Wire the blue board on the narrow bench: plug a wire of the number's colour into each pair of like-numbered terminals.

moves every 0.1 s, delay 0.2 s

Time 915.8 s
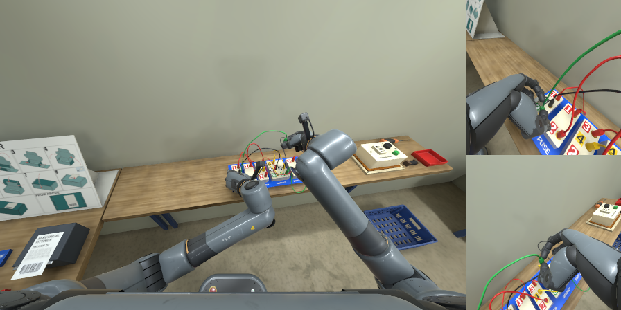C548 R548599356444569545573516566000t516536608i525557609m506545563r486543556e598613254 L510637346533570563594482471006t517470607i525438609m506456575r487460567e449623258 E500548

Lt500497500i500505500
Lt500498500i500505500
Lt500498500i500505500
Lt500497500i500505500
Lt500498499i500502499
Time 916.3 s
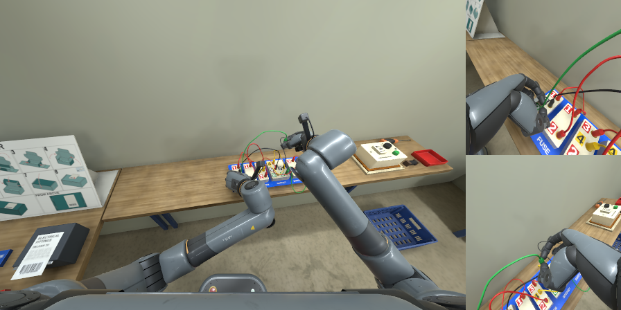C548 R548599356444569545573516566000t516536608i525557609m506545563r486543556e598613254 L510637346533570563594482471000t517464608i525445609m506456575r487460567e449623258 E500548

Lt501493497i499506496m500500497r500500498
Lt502489494i499510493r500500497
Lt502488494i499511493m500500497r500500497
Lt502490495i499509494m500500497r500500497
Lt502489494i499509494m500500497r500500497
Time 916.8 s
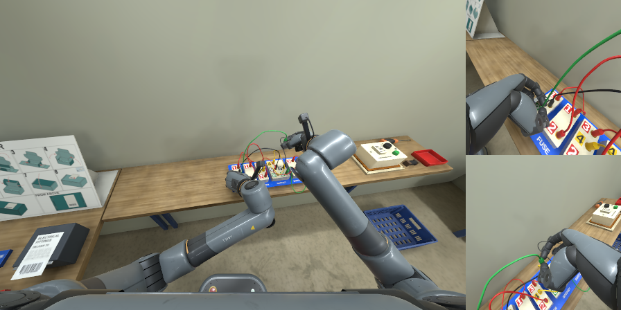C548 R548599356444569545573516566000t516536608i525557609m506545563r486543556e598613254 L510637346533570563594482470000t517463608i524448609m506456573r487460565e449623258 E500548

L499502500m500500497r500500497
L499504500m500500497r500500497
L499505500m500500497r500500497
L499507500m500500497
L499510500m500500497r500499498
